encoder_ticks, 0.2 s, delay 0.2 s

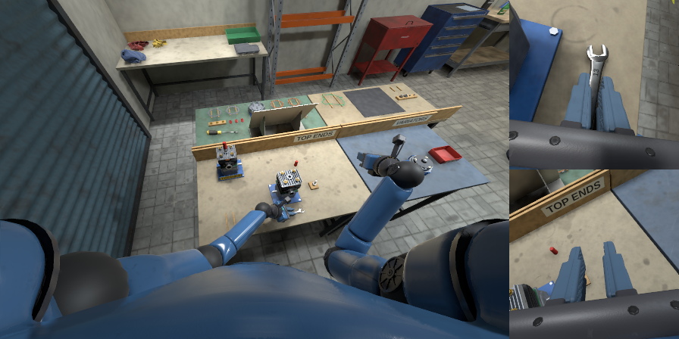R joints 36 9 129 21 -90 163, 521 -437 377, 78 -12 -62, -16 -99 0, 24. L joints -41 10 61 46 -36 118, 421 -202 24, 20 -73 -65, -96 -28 1, 13. Torso joints 843. Base. Head 0 56. Camera 102 0 907, 56 0 -83, 0 -100 0
2456,2147,3521,2285,1027,3898,24,1585,2164,2743,2566,1635,3392,13,843,0,0,2048,2048,2685

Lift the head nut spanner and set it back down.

2456,2147,3521,2285,1027,3898,24,1585,2170,2726,2575,1642,3380,0,843,0,0,2048,2047,2685
